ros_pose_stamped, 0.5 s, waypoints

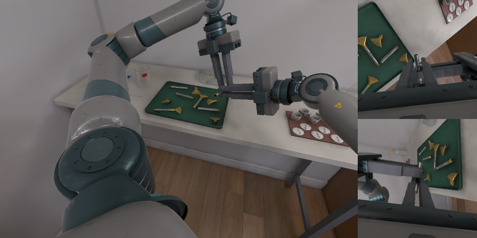R 464 465 152, -32 87 -38, 13 -36 -93, 10. L 490 484 156, 13 -36 -92, 32 -87 38, 24. Camera 94 79 471, 35 67 -65, 89 -46 0
right_pose: {position: {x: 0.4642, y: 0.4646, z: 0.1517}, orientation: {x: -0.817, y: -0.144, z: 0.099, w: 0.549}}
right_gripper: {position: 0.0096}
left_pose: {position: {x: 0.4904, y: 0.4836, z: 0.1562}, orientation: {x: 0.966, y: 0.173, z: 0.035, w: 0.191}}
left_gripper: {position: 0.0235}

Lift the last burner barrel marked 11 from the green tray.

right_pose: {position: {x: 0.4642, y: 0.4647, z: 0.1519}, orientation: {x: -0.817, y: -0.144, z: 0.099, w: 0.549}}
right_gripper: {position: 0.0000}
left_pose: {position: {x: 0.4885, y: 0.4898, z: 0.1682}, orientation: {x: 0.964, y: 0.182, z: 0.031, w: 0.190}}
